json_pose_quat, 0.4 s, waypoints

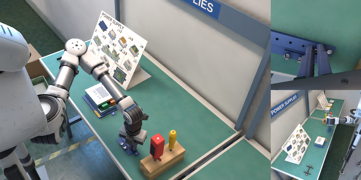R 561 -42 24, 0 0 -100, 58 -81 0, 8. Base. Camera 211 -682 1094, 35 62 -70, 87 -49 0
{"arm": {"position": [0.561, -0.042, 0.024], "rotation": [0.000, -0.952, -0.307, -0.001], "gripper": 0.008}, "base": [0.000, 0.000, 0.000]}

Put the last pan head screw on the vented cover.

{"arm": {"position": [0.561, -0.041, 0.046], "rotation": [0.001, -0.952, -0.307, -0.001], "gripper": 0.000}}
